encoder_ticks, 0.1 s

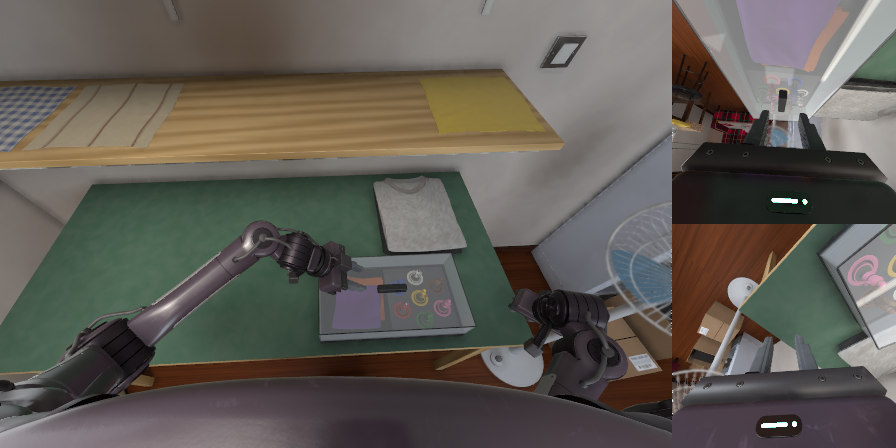R joints -14 -9 48 112 -35 -74 23, 336 -466 146, 28 -19 -94, 57 82 0, 31. L joints 24 26 -47 94 -59 -19 27, 411 -60 182, 4 -70 -71, 100 5 0, 42. Torso joints 900. Base. Head 0 54. Camera 127 -1 821, 58 0 -82, 0 -100 0
1894,1949,2597,3324,1647,1202,2307,31,2319,2341,1509,3115,1378,1831,2355,42,900,0,0,2048,2049,2668

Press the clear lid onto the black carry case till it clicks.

done
